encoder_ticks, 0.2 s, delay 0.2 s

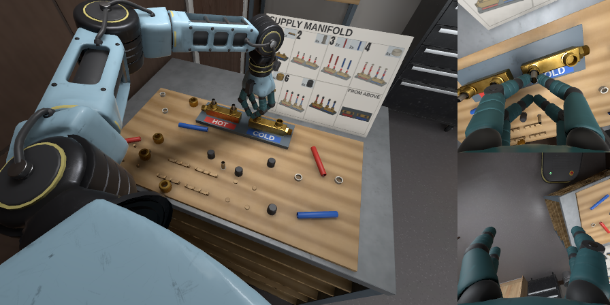R joints 149 54 -128 92 -59 102 120, 447 -320 360, 0 0 -100, 0 100 0, 112, tips 19 -66 131, 19 66 131, -19 66 131, -19 -66 131. L joints 101 57 -111 86 -83 79 -61, 523 340 107, 0 0 -100, 4 -100 0, 7, tips 19 12 130, 19 -11 131, -19 -7 129, -19 7 129. Torso joints 729. Base. Head 44 53. Camera 108 52 561, 43 42 -80, 69 -72 0
3744,2664,591,3091,1381,3214,3411,112,19,-66,131,19,66,131,-19,66,131,-19,-66,131,3199,2696,790,3021,1106,2949,1354,7,19,12,130,19,-11,131,-19,-7,129,-19,7,129,729,0,0,2048,2545,2649

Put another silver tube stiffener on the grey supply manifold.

3744,2664,591,3092,1381,3214,3411,112,19,-66,131,19,66,131,-19,66,131,-19,-66,131,3190,2695,788,3020,1102,2939,1354,0,19,8,129,19,-5,128,-19,-6,128,-19,5,128,729,0,0,2048,2545,2649
